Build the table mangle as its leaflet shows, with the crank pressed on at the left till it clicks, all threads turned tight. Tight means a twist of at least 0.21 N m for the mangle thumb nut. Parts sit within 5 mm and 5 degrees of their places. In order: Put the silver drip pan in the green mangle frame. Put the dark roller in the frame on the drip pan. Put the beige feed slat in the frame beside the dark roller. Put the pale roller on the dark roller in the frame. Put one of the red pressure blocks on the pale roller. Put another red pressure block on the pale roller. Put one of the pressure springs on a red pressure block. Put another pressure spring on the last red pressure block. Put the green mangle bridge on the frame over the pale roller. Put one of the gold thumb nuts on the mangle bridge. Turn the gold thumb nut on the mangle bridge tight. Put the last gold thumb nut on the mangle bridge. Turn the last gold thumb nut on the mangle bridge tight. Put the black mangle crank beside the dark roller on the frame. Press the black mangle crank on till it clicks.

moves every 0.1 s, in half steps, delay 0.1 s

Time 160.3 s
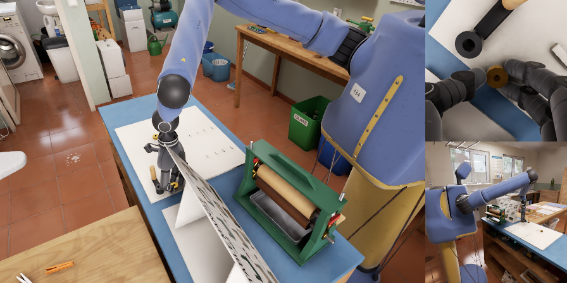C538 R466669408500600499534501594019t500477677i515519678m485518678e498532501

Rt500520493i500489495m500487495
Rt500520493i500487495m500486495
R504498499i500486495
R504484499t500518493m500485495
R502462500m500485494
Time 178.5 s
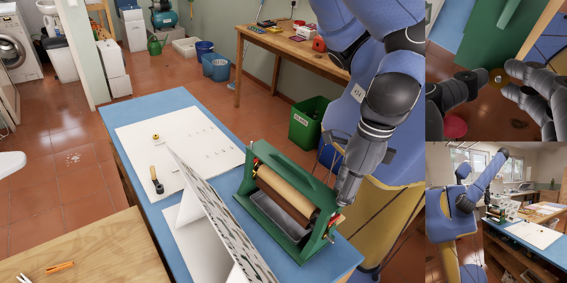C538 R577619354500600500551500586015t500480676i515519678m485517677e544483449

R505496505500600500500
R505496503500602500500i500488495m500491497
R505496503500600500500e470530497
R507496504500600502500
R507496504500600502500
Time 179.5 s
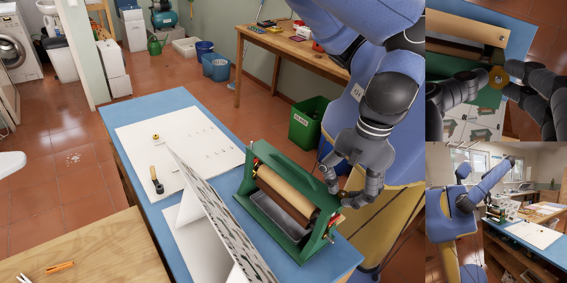C538 R577619355500600500563500422015t500480676i515518677m485518677e530498448

R510496500498600500500e481526496
R508496500500600500500e480528494
R508496498500594500500e482528494
R508496498500560500500
hold
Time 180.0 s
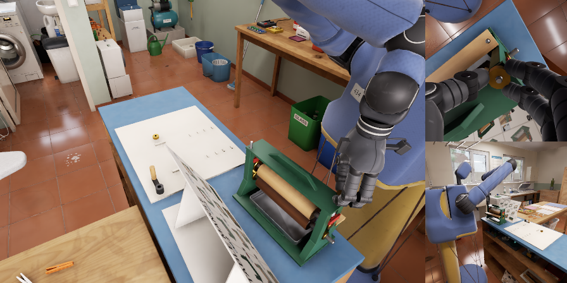C538 R578619356500600500481500402015t500481676i515519677m485518677e525505447

hold
hold
R504498499500500500500
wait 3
R505496497t500511496i500492497m500493498
R505494497500496500500t500502500i500499500m500499500
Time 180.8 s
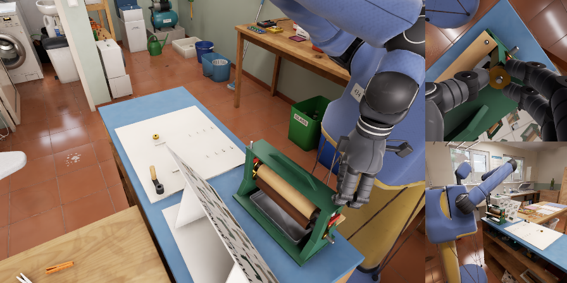C538 R578619356500600500476500403015t500481676i515519677m485518677e524506447

R505494497500494500500t500499500i500501500m500501500
R505496497500490500500t500498500i500503500m500503500
R505496497500468500500t500497499i500503499m500504499
R504496499502442500500t500496499i500505500m500505500
R502498500502420500500t500495499m500505500e515478505
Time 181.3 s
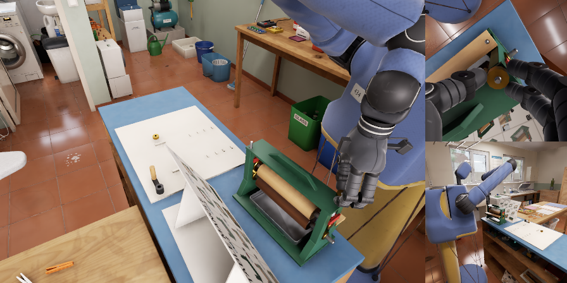C538 R578619355500600500493500400023t500477676i515522677m485522677e525505447

R501500498500406500500t500496500m500503500
R502498500500400500500
R502498500502400500500e518474506
R500498498502400500500
R501498498501400498500m500500501e520472507
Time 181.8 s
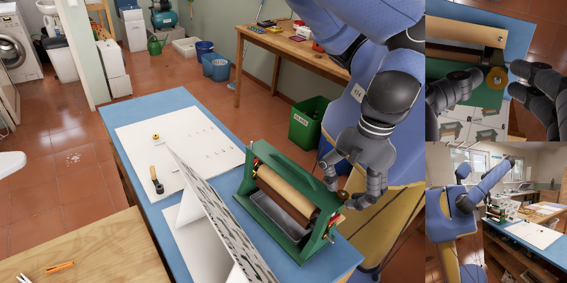C538 R578619355500600500571500429030t500473676i515526678m485526678e530499448

R501498498500400498500
R503498497500400500500
R501500498500400500500e525474502
R503498497502400500500
R504498499502400500500
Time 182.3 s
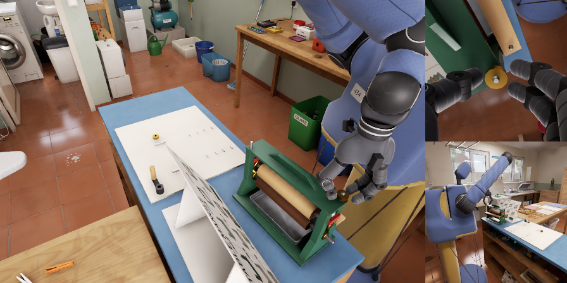C538 R578619355500600500599500513030t500473676i515526678m485526678e536491448

R503498497500400498500e526474504
R501498498500400498500
R502498500500400498500
R504498499500400500500e529476501
R504498499500400500500
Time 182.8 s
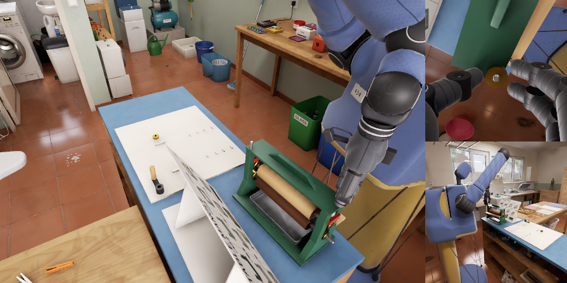C538 R578619354500600500550500587030t500473676i515526678m485526678e543484449

R506498499502400500500e533472500
R504498499501398498500
R504498499500396498500e535474502
R504498501500396498500
R505498503500396500500
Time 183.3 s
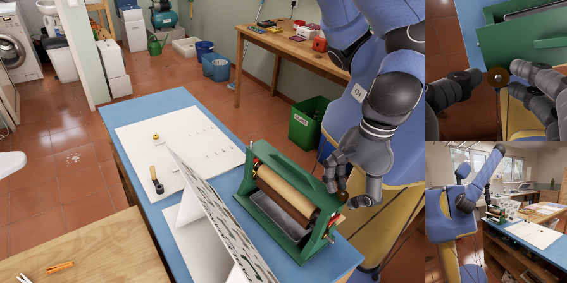C538 R578619354500600500460500592030t500473676i515526678m485526678e553477449

R502498501502396500500e539476499
R502498501501396498500
R502498501500396498500e541476498
R502500501500396498500
R502498501500396500500
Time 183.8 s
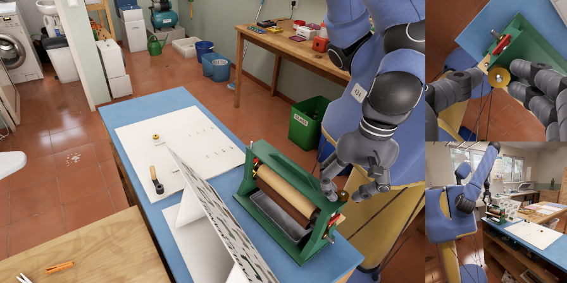C538 R579619355500600500402500520030t500473676i515526678m485526678e564470449

R502498501501396498500e542482496
R500498502501396498500
R502498500500424500500
R502498500500466500500
hold
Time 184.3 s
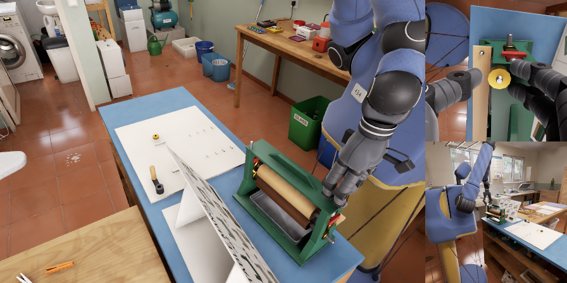C538 R579619355500600500418500443030t500473676i515526678m485526678e575465448

hold
hold
hold
Rt500500501i500499501m500497500
Rt500504501i500496501m500494500
Ri500495500
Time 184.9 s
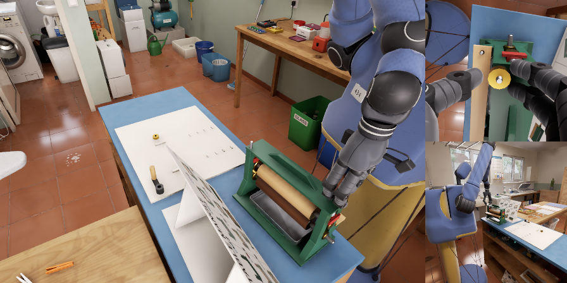C538 R578619355500600500419500442030t500472676i515526678m485525678e575465448

R502498500500502500500t500505500i500494500m500494500
R502498500500506500500t500506500i500494500m500499500
R504498499500514500500t500506500i500499500
R504498499500538500500t500501499i500498499m500497499
R504498499499564502500t500507497i500493497m500491497
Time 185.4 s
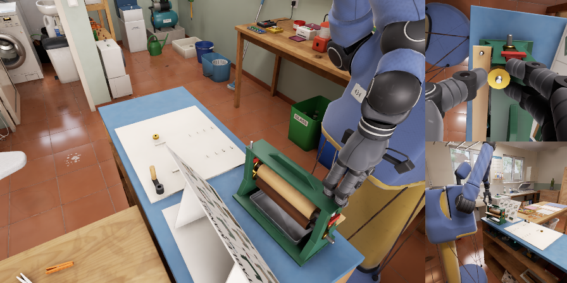C538 R578619355500600500416500446019t500479677i515521679m485521679e574465448

R502500500499586502500t500513494i500487495m500484494e466516502
R502498500500598502500t500519492i500484494m500481493
R504498499500604500500m500483494
R504498501498604500500e454524505
R502496501499606502500
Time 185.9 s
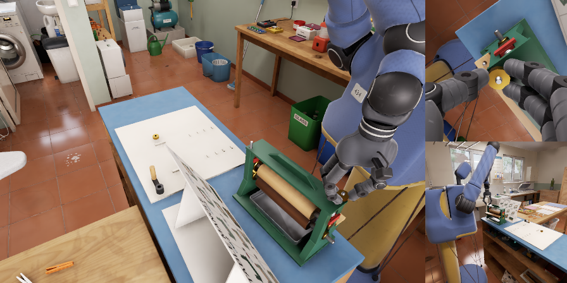C538 R578619354500600500402500519015t500481676i515518678m485519678e564470449

R502496501500606502500
R504498501500604502500
R504496501500604502500e461526501
R505496503500604500500
R505496503500606500500e461528501
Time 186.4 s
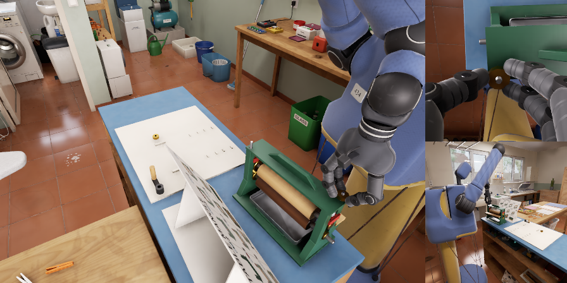C538 R578619354500600500459500591015t500481676i515518678m485519678e554476449

R505496503500606502500
R505496503500604502500
R506496501499602502500e465528500
R506496501500600502500
R506496501500600500500e470528497
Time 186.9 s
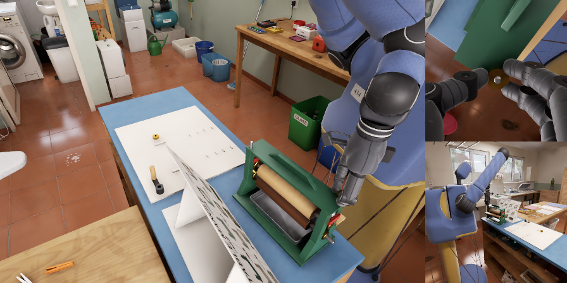C538 R577619354500600500551500586015t500480676i515517678m485518678e544484449

R506496501500600500500
R506496501500600502500i500488496
R506496501500600502500e470530497
R506496501498600500500
R506496501498602500500e473528498
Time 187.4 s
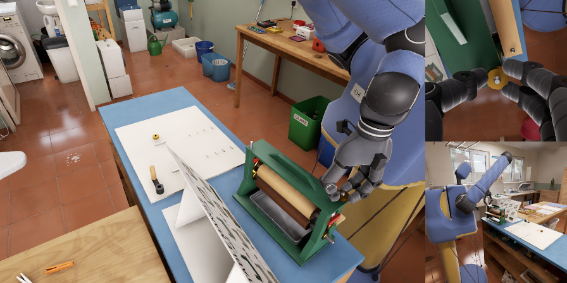C538 R577619355500600500599500513015t500479677i515517678m485517678e536491448

R506496501500602500500
R506496501500600500500
R506496499500600500500e479528497
R506496501500600502500
R506496501500600502500
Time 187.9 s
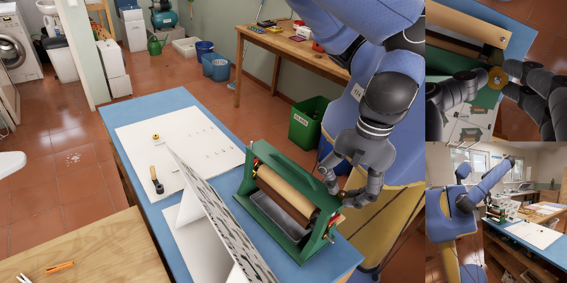C538 R577619355500600500570500429015t500479677i515517678m485518678e529498448

R506496499500600500500e478528495
R506496499498600500500
R506496499499596502500
R506496499500562502500
R504496499500526500500
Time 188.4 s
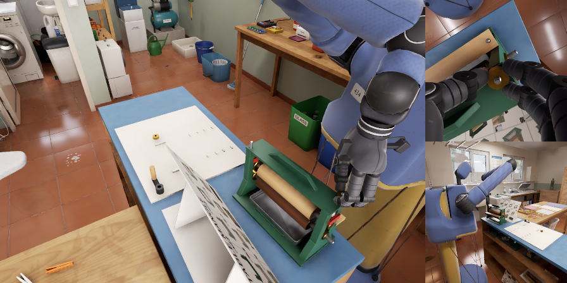C538 R578619355500600500488500401015t500480676i515517678m485518678e525505446

Rt500518492i500490496m500486494
Rt500516493i500492496m500488495
Rt500511496i500495498m500491497
Rt500504499i500497499m500496499
R504494499t500499500i500499500m500499500
R504494499500496500500t500498500i500501500m500501500
